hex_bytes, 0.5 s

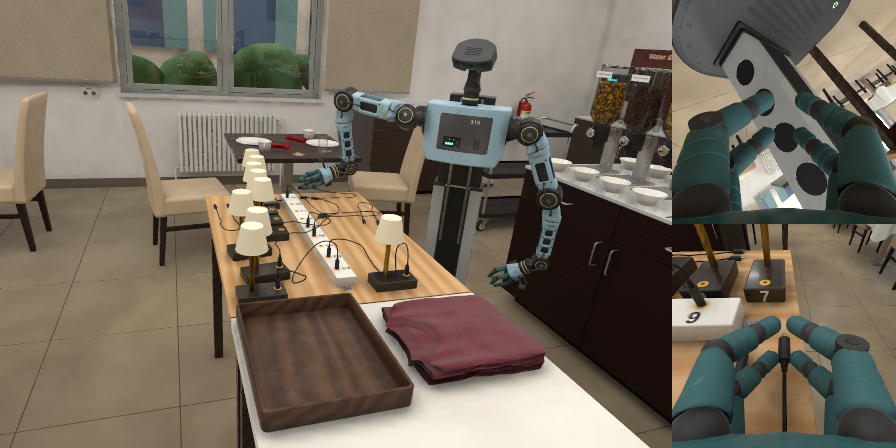R -105 608 2078, -90 33 -27, -29 0 96, 4, tips 18 -10 131, 19 10 131, -19 13 132, -19 -13 132. L 776 957 1930, -69 63 34, -71 -53 -45, 17, tips 19 17 131, 19 -17 131, -19 -16 131, -19 17 131. Base. Camera 1465, 2 36 93, 100 -7 0

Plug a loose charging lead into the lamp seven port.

7FD80A803800800800F6C8008008008008008008007CC7ED80083E7E6800800800800800800D79800800800800800800800800800800800800800800800
